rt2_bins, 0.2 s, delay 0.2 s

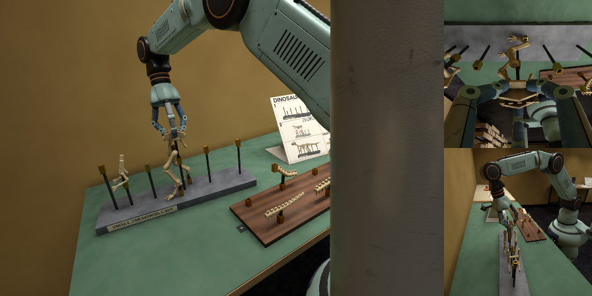R 508 163 222, -32 3 -95, -59 -79 17, 35, tips 0 -24 146, 20 11 145, -25 15 146. Base. Camera -91 310 408, 82 -43 -39, -50 -86 -9

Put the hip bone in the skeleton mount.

0 128 128 125 128 128 128 219 128 128 128 128 128 128 128 128 128 128 128 128
